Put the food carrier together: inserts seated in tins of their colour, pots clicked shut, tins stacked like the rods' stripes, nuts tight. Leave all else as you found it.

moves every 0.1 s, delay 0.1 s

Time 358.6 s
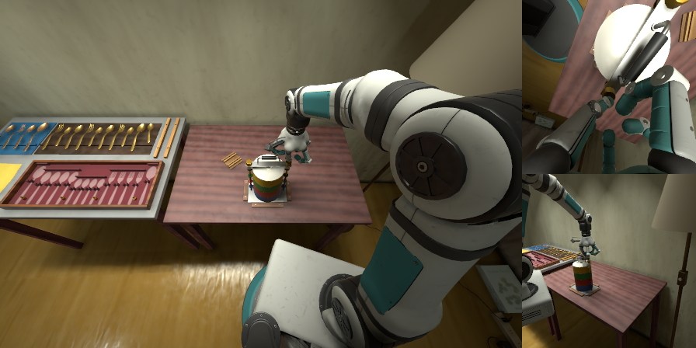C557 R524651363500600500520500598020t500500646i526491608m516522609r484522608l475492608e544538276

R500499499500449500500
R500501499500457500500
R501503499500469500500
R501507498
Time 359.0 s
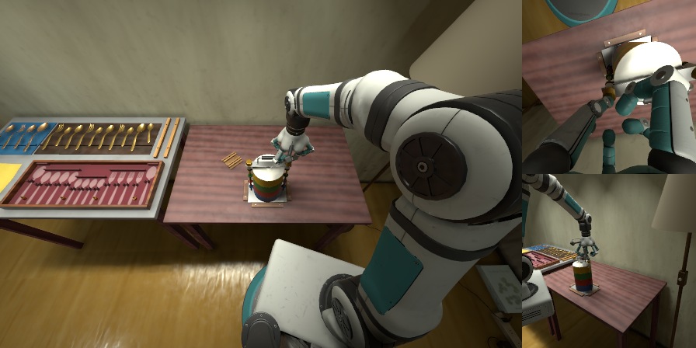C557 R524652363500600500453500588020t500500646i526491608m516522609r484522608l475492608e544538277

R501510497500504500500
R501510498500525500500
R500510499500543501500t500498501
R499510500500550501500t500497502
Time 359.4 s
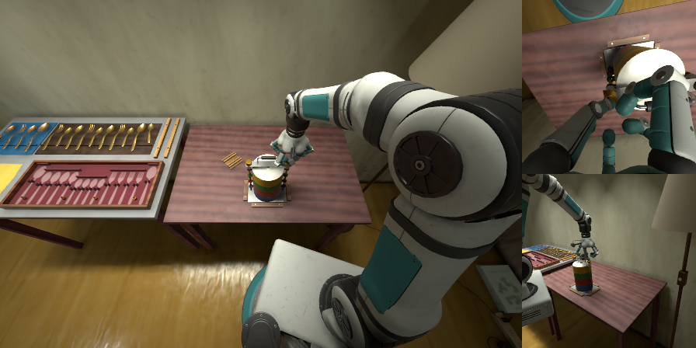C557 R524653363500600500469500595023t500504644i526491608m516522609r484522608l475492608e544538278

R500509501500552500500
R501508501499553500500t500494504
R501508501499553500500t500493505
R502508501499553500500t500491506i501502501
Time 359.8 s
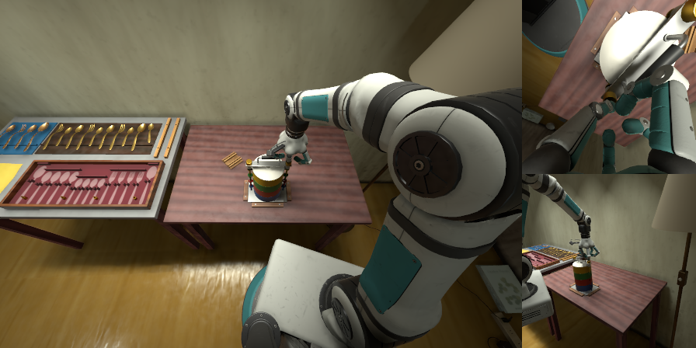C557 R523654363499600501545500589025t500507642i524488606m516522609r484522608l475492608e544538278

R502508500499553499500t500490507i501503502
R503508499499552500500t500488507i500501501
R503508498499552500500t500487508
R503508497499553500500t500482510
